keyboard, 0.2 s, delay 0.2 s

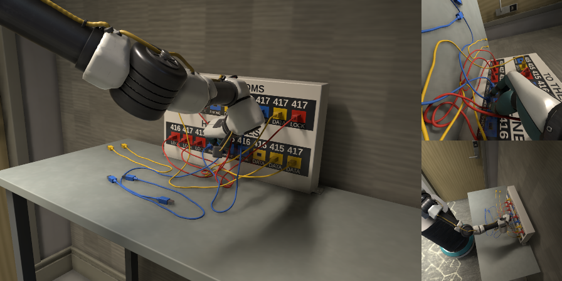R 41 283 956, 24 74 63, -80 -22 56, 0, tips 6 35 124, 17 56 127, 6 45 63, -10 43 56, -22 42 51. Base. Camera 1219, 1 26 97, 100 -3 0

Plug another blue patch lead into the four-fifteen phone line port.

> a11 r3 s18 k4 q3 l1 x1 thumb 0 -4 2 index 0 2 2
